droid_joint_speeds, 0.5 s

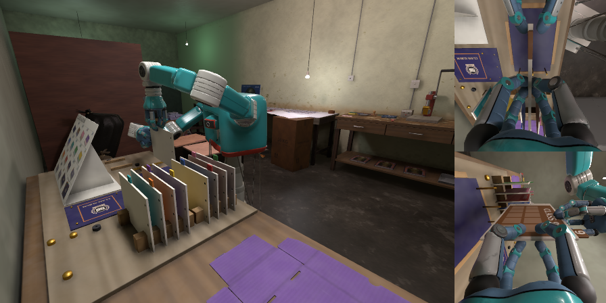R joints 61 5 -35 65 119 -64 -24, 446 162 176, -34 94 -4, 68 27 68, 25, tips 0 -18 123, 19 0 123, 0 20 123, -19 0 123. L joints 99 68 -67 106 -69 100 -52, 422 240 241, 0 0 -100, -42 -91 0, 4, tips 0 8 121, 9 0 122, 0 -9 122, -9 0 122. Torso joints 404. Base. Camera 452 1148 410, -32 -90 -30, -94 34 -1

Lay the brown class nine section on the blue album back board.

[0.01, -0.03, -0.01, -0.03, -0.01, 0.01, -0.01, 1.00, 0.000, 0.014, 0.000, -0.013, 0.000, 0.001, 0.000, -0.016, 0.000, 0.013, 0.000, 0.001, 0.00, 0.00, 0.00, 0.00, 0.00, 0.00, 0.00, 1.00, 0.000, 0.000, 0.000, 0.000, 0.000, 0.000, 0.000, 0.000, 0.000, 0.000, 0.000, 0.000, 0.000, 0.000, 0.000, 0.000]
